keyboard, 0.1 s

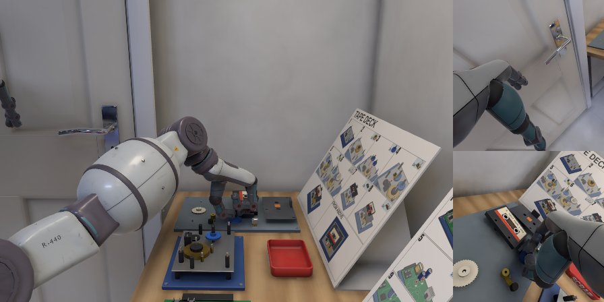R 24 393 825, 8 100 2, 95 -8 30, 0, tips 24 44 133, 28 67 135, 9 54 86. L -550 161 826, 0 100 0, -31 0 -95, 119, tips 21 13 152, 30 -130 154, 6 -130 154. Camera 1215, 0 26 96, 100 1 0

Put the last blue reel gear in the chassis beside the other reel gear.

R> a1 r12 s3 q1
